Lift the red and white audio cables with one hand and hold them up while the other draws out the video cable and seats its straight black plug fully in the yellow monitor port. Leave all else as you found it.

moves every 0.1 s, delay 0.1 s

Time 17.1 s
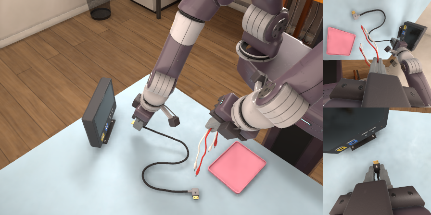C549 R482681389467594514541501591019e534570404 L531635354465582545424447538003e601544347

R476499470501485503500
R481499476500490502500
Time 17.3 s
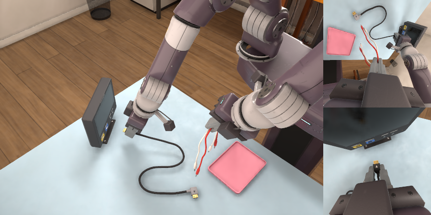C549 R476681382464593510528501596019e531572401 L531635354466582545424447538003e601544347

R485499482499494501500
R490499488
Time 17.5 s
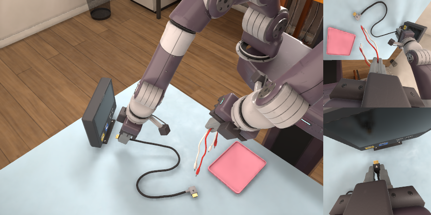C549 R471681377462592508520500598019e529574399 L531635354466582545424447538003e601544347

R495499494
R498498498
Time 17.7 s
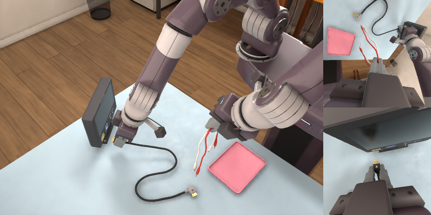C549 R469681374462592506518501598019e528576398 L531635354466582545424447538003e601544347

hold
R501499500
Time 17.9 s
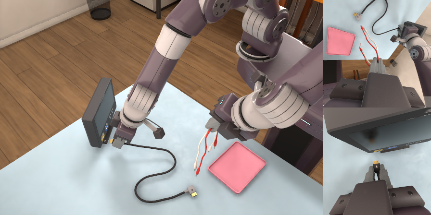C549 R468681373462592506518501598019e528576398 L531635354466582545424447538003e601544347

hold
hold
R498500503500499500500
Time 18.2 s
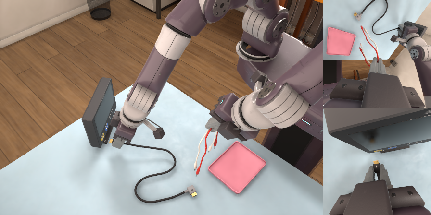C549 R468681373462592506518501598019e528576398 L531635354466582545424447538003e601544347

R495500507
R493500509500499500500
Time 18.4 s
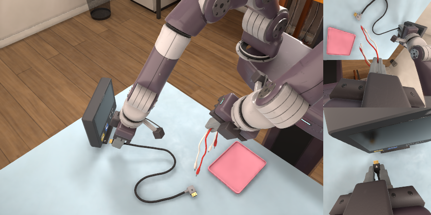C549 R468681373462592506517501599019e527576398 L531635354466582545424447538003e601544347

R493500509
R496500506
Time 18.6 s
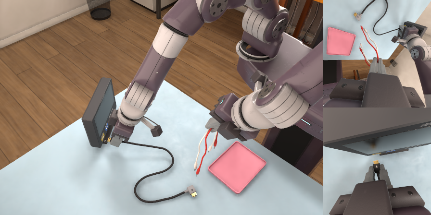C549 R466681375462592505516501599019e526576399 L531635354466582545424447538003e601544347

hold
hold
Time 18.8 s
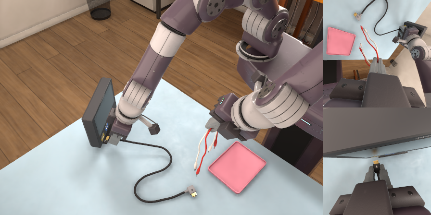C549 R465682377462592505516501599019e525576400 L531635354466582545424447538003e601544347

hold
R498498501
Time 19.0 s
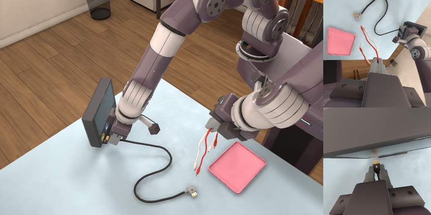C549 R465682377462592505516501599019e525577400 L531635354466582545424447538003e601544347

R495498501
R494498502500499500500
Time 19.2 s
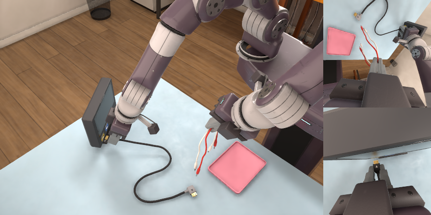C549 R464681377462592505516501599019e525577400 L531635354466582545424447538003e601544347

R495499502
R495499501
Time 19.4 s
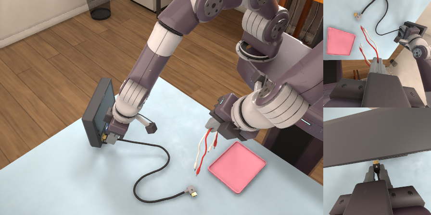C549 R462681377462592505515501599019e524577400 L531635354466582545424447538003e601544347

R496499501
hold
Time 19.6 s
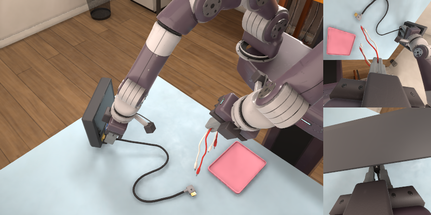C549 R461681377462592505515501599019e524577400 L531635354466582545424447538003e601544347

hold
hold
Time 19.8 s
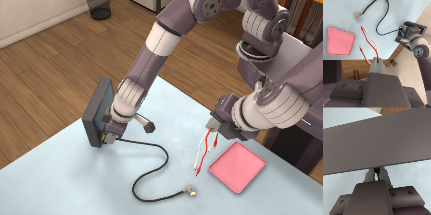C549 R461681377462592505515501599019e523577400 L531635354466582545424447537003e601544347

hold
hold
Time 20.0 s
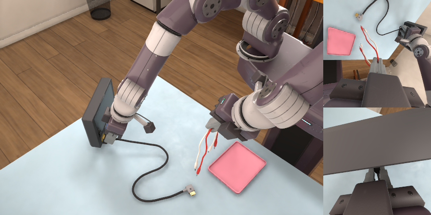C549 R461681377462592505515501599019e523577400 L531635354466582545424447537003e601544346

R495499501500500502500
R493499501
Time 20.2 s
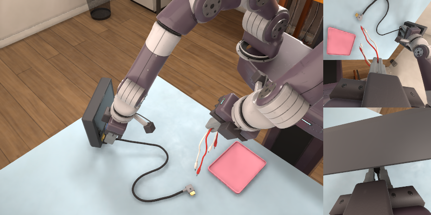C549 R461681377462592505515501599019e523577400 L531635354466582545424447537003e601544346

R491499502
R490499502500500502500
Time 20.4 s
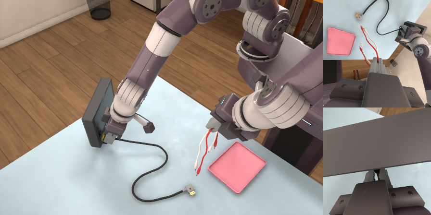C549 R461681378462592505515501599019e523578400 L531635354465582545424447537003e601544346

R492499501
R497499500
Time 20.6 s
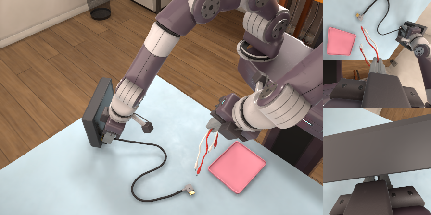C549 R460681378462592506515501599019e522578400 L531635353465582546424447537003e601544346

R499499500500500501500
R501498500500500500500
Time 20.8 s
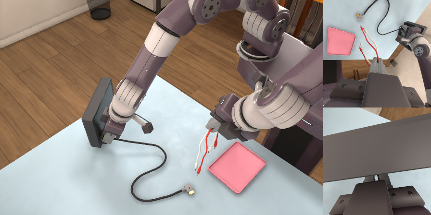C549 R460681378461592506516500599019e523578400 L531635354466582546424447537003e601544346

R502498500
hold
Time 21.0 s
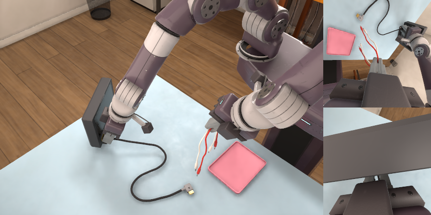C549 R460681378462592506516500599019e523578400 L531635354466582545424447538003e601544346

hold
R502499500500500500517
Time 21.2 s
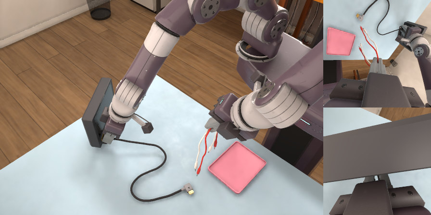C549 R460681378462592506516500599019e523578400 L531635354466582545424447538003e601544347

hold
hold
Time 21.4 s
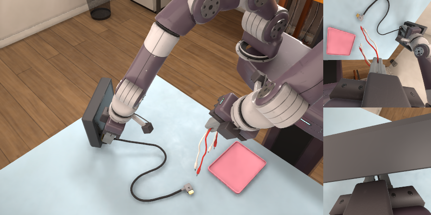C549 R460682378462592506516500599033e523578400 L531635354466582545424447538003e601544347

hold
hold
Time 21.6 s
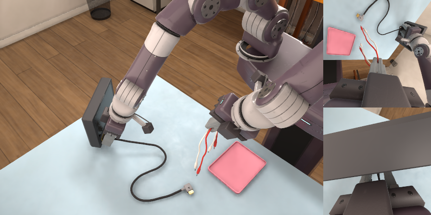C549 R460681378462592506516500599036e523578400 L531635354466582545424447538003e601544347

hold
R502495500 L501500504496502500500
R506490500 L501501510491505501500
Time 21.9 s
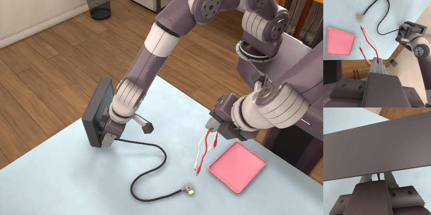C549 R460682378462592506516500599036e523578400 L531635354466582545424447538003e601544347

R514483498499500497500 L501503518484508501500
R523476497499500493500 L501505524478511501500
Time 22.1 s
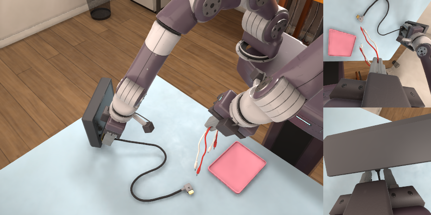C549 R461680377462592506516500599036e524576401 L531635356467585541425450543003e602543349

R531472496498500488500 L499510530474513502500
R535473495498500484500 L496515534475513503500
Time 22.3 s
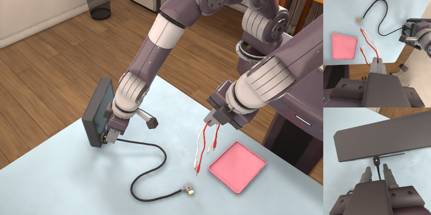C549 R465675377466594505516501599036e527571401 L531637361469590530429458557003e603542353

R529480495498500485500 L492521533482510503500
R520487495498500489500 L489527529490506502500
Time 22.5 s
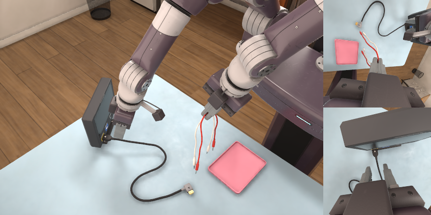C549 R473669376476597504516500599036e529566402 L530640368470594514436469571003e601542359

R511494497499500493500 L487533526496502500500
L485537526
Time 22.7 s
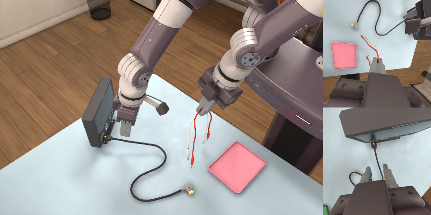C549 R477666375484599502516500599036e530564403 L527646375469595508440475576003e596545364

L485537527
L485534527
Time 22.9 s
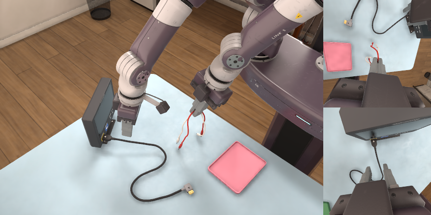C549 R478666375486599502516500599036e530563403 L524654380470595506440476576003e589550368

L485534527500500500500
L485535526500500499500
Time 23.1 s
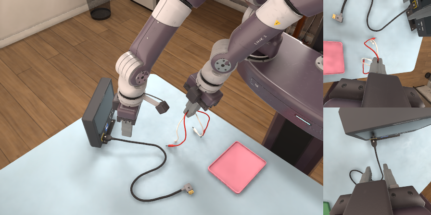C549 R478666375486599502516500599036e530563403 L520662386470595506440476577003e583555372

L486535524499500496500
L488533520498501494500
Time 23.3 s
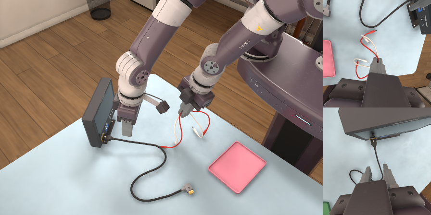C549 R478666375487599502516500599036e530563403 L516669393471596506440477577003e577562376

L491531516498501493500
L493530512498500492500
